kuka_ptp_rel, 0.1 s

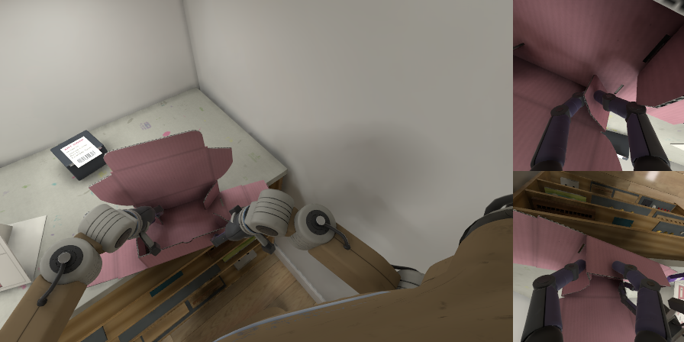R joints -3 4 -23 110 -22 -73 -65, 366 -94 57, 45 28 -85, -39 92 9, 39, tips 0 -27 145, 0 29 147. L joints 26 3 -39 76 -17 -63 -15, 491 70 36, 49 -17 -86, -23 92 -31, 0, tips 0 1 141, 0 -12 148. Torso joints 592. Base. Head -27 52. Camera 80 -34 655, 55 -28 -79, -46 -89 0

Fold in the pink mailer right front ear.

R: PTP_REL {A1 -0.32, A2 0.36, A3 -0.53, A4 0.50, A5 2.54, A6 -0.32, A7 -2.02}
R: GRIP(43.0)
R: SET_thumb({thumb_x 0.0, thumb_y -3.2, thumb_z 0.4})
R: SET_index({index_x 0.0, index_y 4.1, index_z 0.4})
L: PTP_REL {A1 -0.03, A2 -0.01, A3 0.06, A4 0.21, A5 -0.07, A6 -0.19, A7 0.03}
